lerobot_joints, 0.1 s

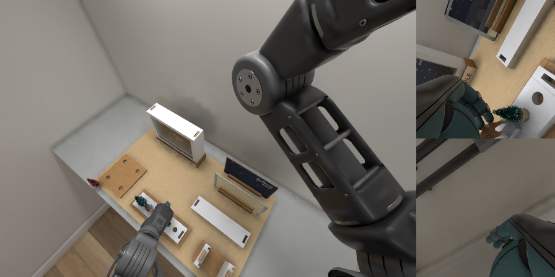R joints 100 3 0 118 0 -70 1, 303 -250 1040, 93 -5 36, -36 0 93, 96, tips 15 -12 123, 21 106 124, 4 106 125, -13 107 122. L joints 16 36 -56 124 12 -60 -15, 411 42 80, 47 19 -86, -31 95 4, 25, tips 15 -26 124, 24 -67 126, 6 -66 125, -10 -42 57. Torso joints 546. Base. Head -36 57. Camera 217 -41 767, 44 -32 -84, -58 -81 0
{"right_j1.pos": 100.4, "right_j2.pos": 2.9, "right_j3.pos": -0.2, "right_j4.pos": 118.1, "right_j5.pos": -0.3, "right_j6.pos": -70.5, "right_j7.pos": 0.7, "right_grip.pos": 100, "right_thumb_x.pos": 15.0, "right_thumb_y.pos": -12.0, "right_thumb_z.pos": 123.1, "right_index_x.pos": 21.1, "right_index_y.pos": 105.7, "right_index_z.pos": 124.2, "right_middle_x.pos": 4.0, "right_middle_y.pos": 106.4, "right_middle_z.pos": 125.3, "right_ring_x.pos": -12.5, "right_ring_y.pos": 106.7, "right_ring_z.pos": 121.6, "left_j1.pos": 15.7, "left_j2.pos": 35.7, "left_j3.pos": -56.4, "left_j4.pos": 123.6, "left_j5.pos": 11.5, "left_j6.pos": -60.3, "left_j7.pos": -14.6, "left_grip.pos": 26, "left_thumb_x.pos": 15.1, "left_thumb_y.pos": -26.4, "left_thumb_z.pos": 124.1, "left_index_x.pos": 23.6, "left_index_y.pos": -67.0, "left_index_z.pos": 125.6, "left_middle_x.pos": 6.1, "left_middle_y.pos": -65.8, "left_middle_z.pos": 125.1, "left_ring_x.pos": -9.8, "left_ring_y.pos": -42.0, "left_ring_z.pos": 57.0, "t1.pos": 546.5, "forward.pos": 0.0, "left.pos": 0.0, "turn_left.pos": 0.0, "pan.pos": -35.6, "tilt.pos": 57.1}

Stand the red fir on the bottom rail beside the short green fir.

{"right_j1.pos": 100.5, "right_j2.pos": 2.9, "right_j3.pos": -0.2, "right_j4.pos": 118.1, "right_j5.pos": -0.3, "right_j6.pos": -70.5, "right_j7.pos": 0.7, "right_grip.pos": 100, "right_thumb_x.pos": 14.9, "right_thumb_y.pos": -12.0, "right_thumb_z.pos": 123.1, "right_index_x.pos": 21.1, "right_index_y.pos": 105.6, "right_index_z.pos": 124.2, "right_middle_x.pos": 3.9, "right_middle_y.pos": 106.3, "right_middle_z.pos": 125.3, "right_ring_x.pos": -12.6, "right_ring_y.pos": 106.7, "right_ring_z.pos": 121.6, "left_j1.pos": 15.7, "left_j2.pos": 35.7, "left_j3.pos": -56.4, "left_j4.pos": 123.6, "left_j5.pos": 11.5, "left_j6.pos": -60.3, "left_j7.pos": -14.6, "left_grip.pos": 31, "left_thumb_x.pos": 15.1, "left_thumb_y.pos": -24.1, "left_thumb_z.pos": 124.1, "left_index_x.pos": 23.6, "left_index_y.pos": -69.0, "left_index_z.pos": 125.6, "left_middle_x.pos": 6.1, "left_middle_y.pos": -69.3, "left_middle_z.pos": 125.1, "left_ring_x.pos": -9.9, "left_ring_y.pos": -40.0, "left_ring_z.pos": 63.6, "t1.pos": 546.5, "forward.pos": -0.1, "left.pos": 0.0, "turn_left.pos": 0.0, "pan.pos": -35.6, "tilt.pos": 57.1}
